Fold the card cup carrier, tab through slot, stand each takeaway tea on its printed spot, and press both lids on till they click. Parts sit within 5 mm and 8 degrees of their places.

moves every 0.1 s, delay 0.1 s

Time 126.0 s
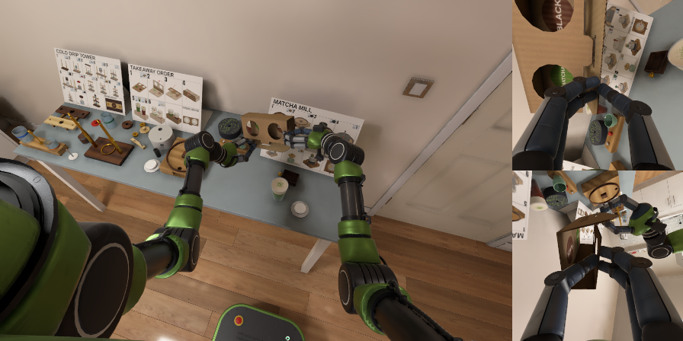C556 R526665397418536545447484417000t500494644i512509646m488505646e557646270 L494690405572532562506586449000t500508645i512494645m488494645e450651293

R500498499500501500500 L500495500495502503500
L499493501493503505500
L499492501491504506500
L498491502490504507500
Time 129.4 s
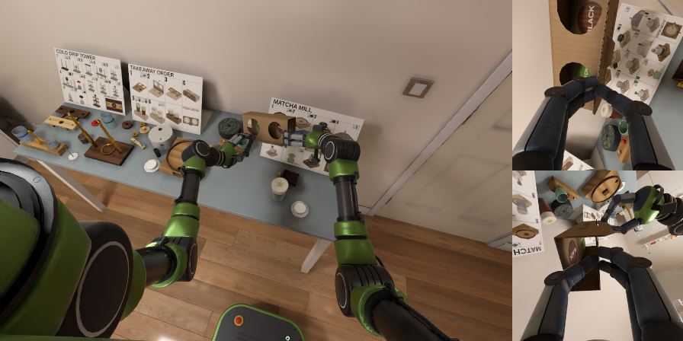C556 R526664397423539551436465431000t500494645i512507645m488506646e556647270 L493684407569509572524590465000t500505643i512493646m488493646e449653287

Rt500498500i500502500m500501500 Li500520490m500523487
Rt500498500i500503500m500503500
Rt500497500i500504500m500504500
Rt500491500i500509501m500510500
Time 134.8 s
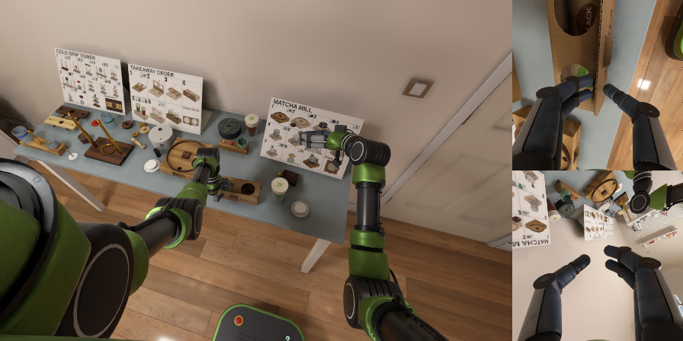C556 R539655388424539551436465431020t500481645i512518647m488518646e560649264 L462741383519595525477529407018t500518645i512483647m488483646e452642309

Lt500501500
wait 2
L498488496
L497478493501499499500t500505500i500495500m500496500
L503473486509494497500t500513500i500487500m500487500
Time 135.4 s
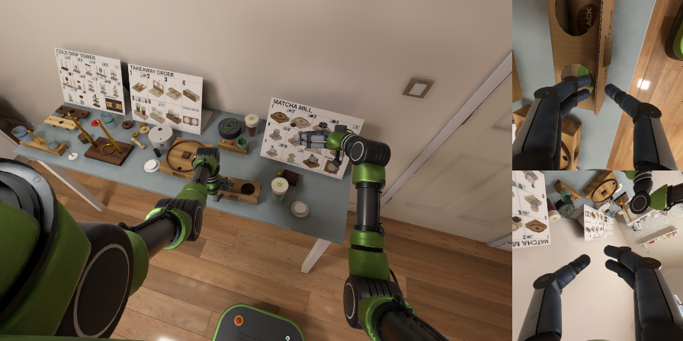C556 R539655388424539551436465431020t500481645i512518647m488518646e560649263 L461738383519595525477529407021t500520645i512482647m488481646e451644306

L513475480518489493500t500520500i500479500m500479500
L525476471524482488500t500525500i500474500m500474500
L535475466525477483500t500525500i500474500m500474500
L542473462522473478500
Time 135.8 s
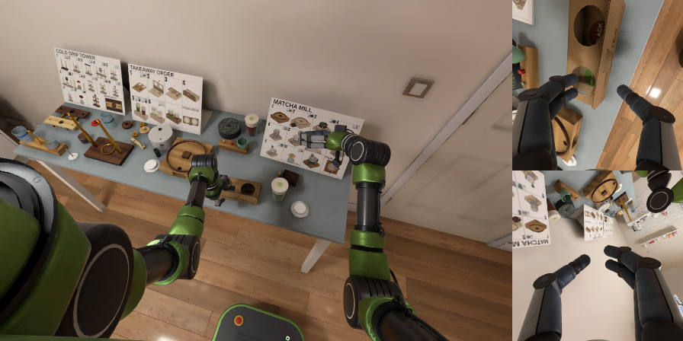C556 R539655388423539551436465431020t500481645i512518647m488518646e560649264 L467731377522585547495549413073t500546646i512456647m488456647e451654281

L546472461517471474500
L551473464511470471500
L555474469506470469500
L560479479500471467500
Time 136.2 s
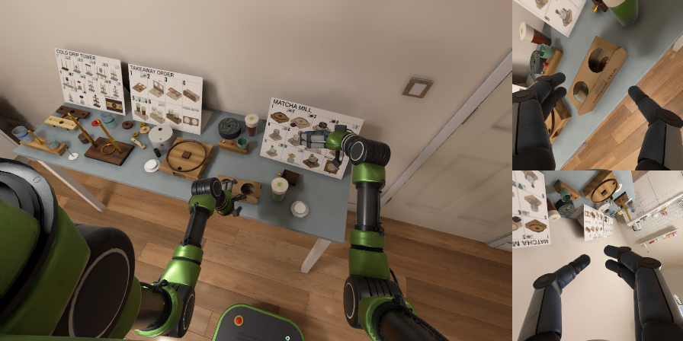C556 R539655388423539551436465431020t500481645i512518647m488518646e560649264 L485721366526569568542555428091t500555646i512446647m488446647e449657258

L563484489495473466500
L563491501490473466500
L561497511486474468500
L558501518483474469500
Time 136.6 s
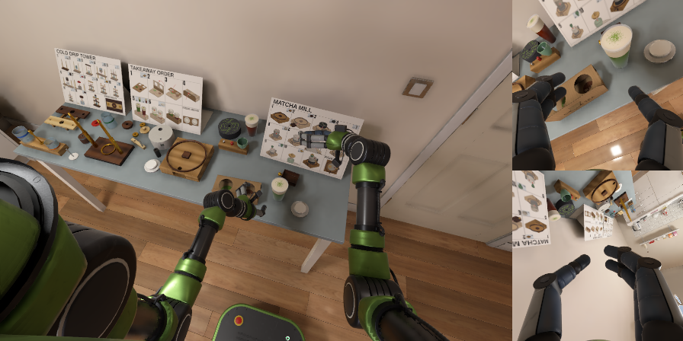C556 R539655388424539551436465431020t500481645i512518647m488518646e560649264 L504718366529566569576528442092t500555646i512446647m488446647e449657256

L554503521481475471500
L540502516485481478500
L523501509490489487500
hold
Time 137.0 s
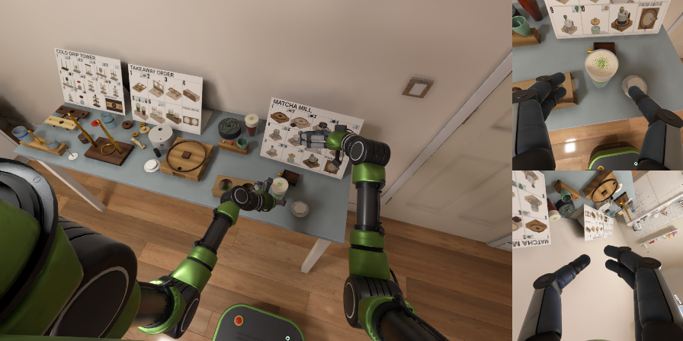C556 R539655388424539551436465431020t500481645i512518647m488518646e559649264 L515719371531570565589502455092t500555646i512446647m488446647e452657264

hold
hold
hold
L506511510
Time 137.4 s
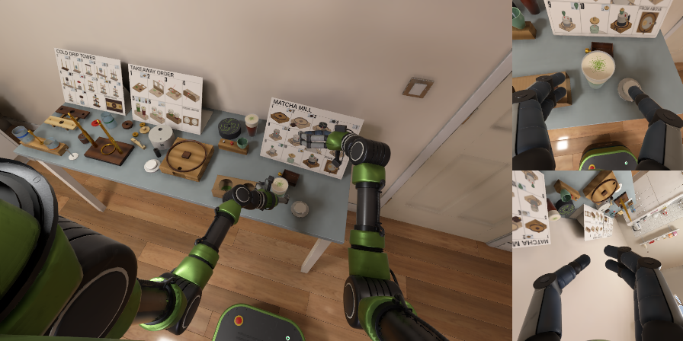C556 R539655388424539551436465431020t500481645i512518647m488518646e560649264 L516719371531570564590500456092t500555646i512446647m488446647e452657266

L510521520
L513525525
L511524523
L510520519
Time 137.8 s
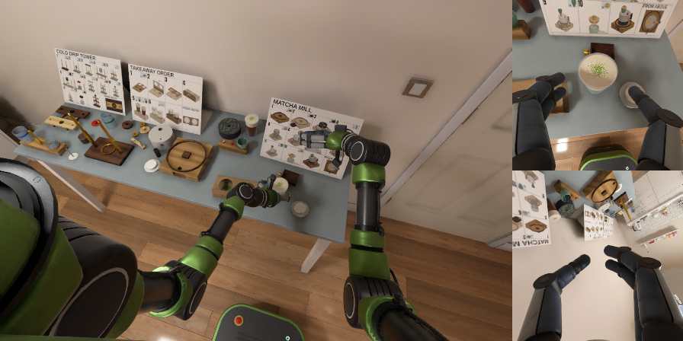C556 R539655388424539551436465431020t500481645i512518647m488518646e560649264 L520727378531570564590500456092t500555646i512446647m488446647e456656274

L508519517
L508518516
L507517515
L506512511
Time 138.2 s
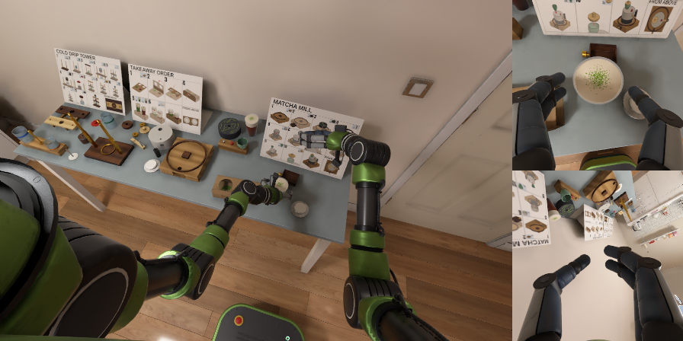C556 R539655388424539551436465431020t500481645i512518647m488518646e560649264 L522732383531570564590500456092t500555646i512446647m488446647e460653284

hold
hold
Lt500496500i500503500m500504500
Lt500495500i500504500m500505500
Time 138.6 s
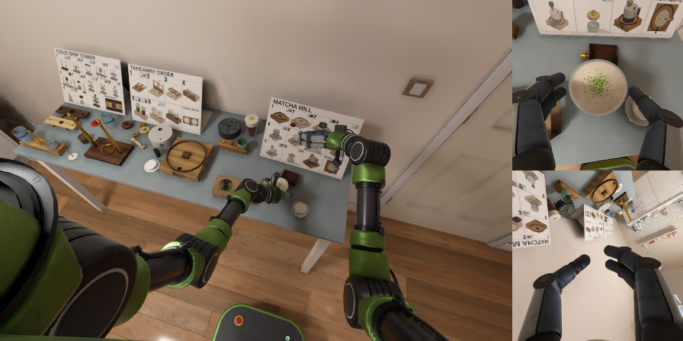C556 R539655388424539551436465431020t500481645i512518647m488518646e559649264 L523734385531570564590500456091t500554646i512446647m488446647e461652287

Lt500495500i500504500
Lt500495500i500504500m500505500
Lt500495500i500505500m500505500
Lt500495500m500505500
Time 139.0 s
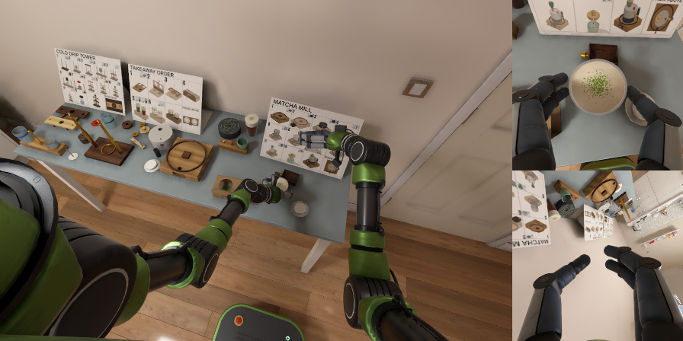C556 R539655388424539551436465431020t500481645i512518647m488518646e560649264 L523734385531570564590500456079t500548646i512452647m488453647e461652287

Lt500495500i500505500m500505500
Lt500495500i500505500m500505500
Lt500495500i500505500m500505500
Lt500495500i500505500m500505500
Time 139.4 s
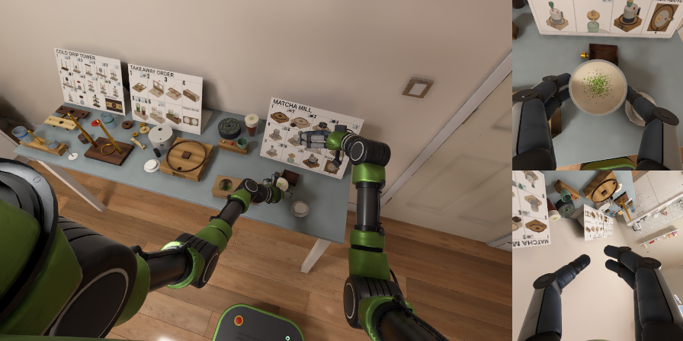C556 R539655388424539551436465431020t500481645i512518647m488518646e560649264 L523734385531570564590500456068t500542646i512457647m488458647e461652287

Lt500499500i500505500m500505500
Lt500501500i500505500m500505500
Lt500499500i500501500m500501500
Lt500490499i500505499m500505499
Lt500482497i500510499m500510499
Lt500477496i500515498m500515498
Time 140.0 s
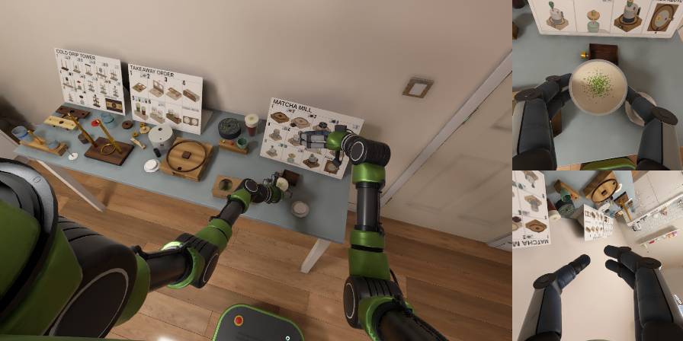C556 R539655388424539551436465431020t500481645i512518647m488518646e559649264 L523734385531570564590500456061t500539645i512460647m488461647e461652287

Lt500479496
Lt500479496i500517497m500517497
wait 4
L500483499
L499467499
L498453500
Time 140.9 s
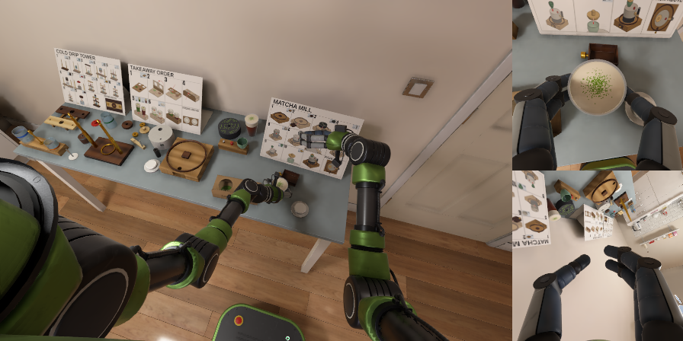C556 R539655388424539551436465431020t500481645i512518647m488518646e559649264 L523732385531570564590500456061t500539645i512460646m488462646e460653285

L494447499
L487443499
L479440499
L468442499
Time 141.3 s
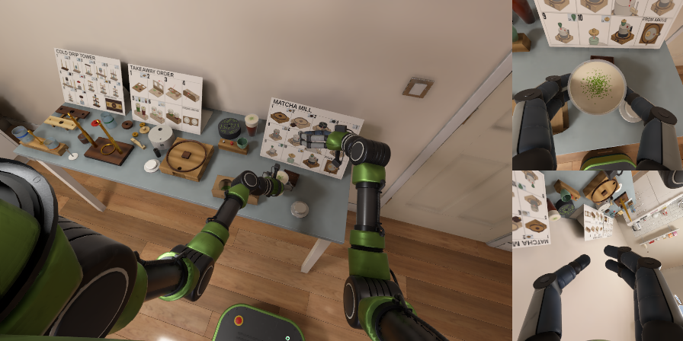C556 R539655388423539551436465431020t500481645i512518647m488518646e560649264 L520714385531570564590500456061t500539645i512460646m488462646e457655278

L458447500
L448457500
L440468500
L435479500
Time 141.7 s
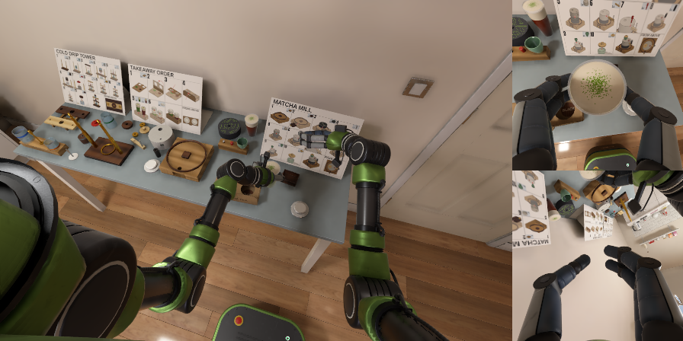C556 R539655388423539551436465431020t500481645i512518647m488518646e560649264 L508700385531570564590500456061t500539645i512460646m488462646e452656273

L432489500
L431496500
L431502500
L432509500
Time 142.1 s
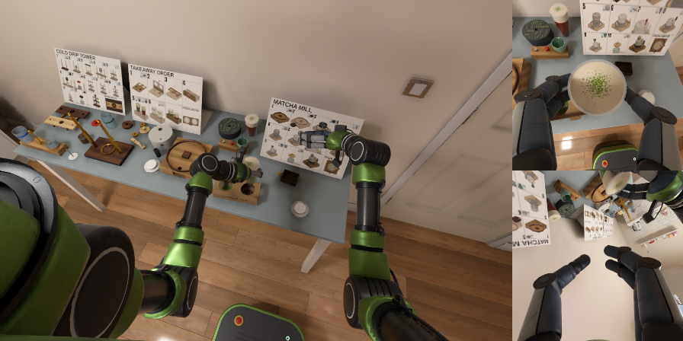C556 R539655388423539551436465431020t500481645i512518647m488518646e560649264 L487697385532570564590500456061t500539645i512460646m488462646e449656271

L434516500
L438527500
L445533499
L462527499
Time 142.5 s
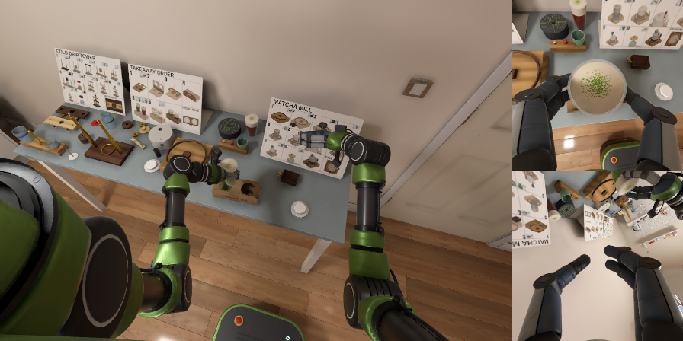C556 R539655388424539551436465431020t500481645i512518647m488518646e560649264 L467703386532570564590500456061t500539645i512460646m488462646e447656273

hold
L492505498
hold
hold
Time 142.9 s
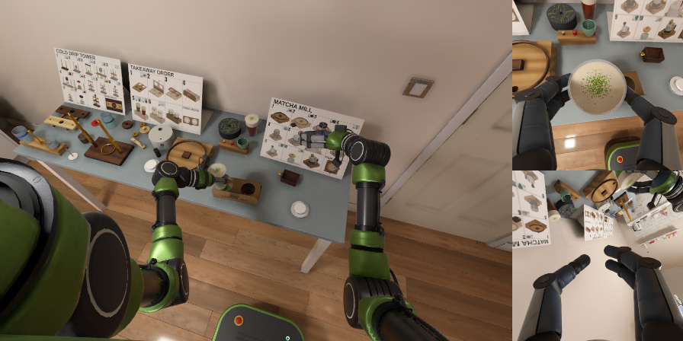C556 R539655388424539551436465431020t500481645i512518647m488518646e560649264 L459709386532570564590500456061t500539645i512460646m488462646e446656274

hold
L508503512
L514509524
L514519525
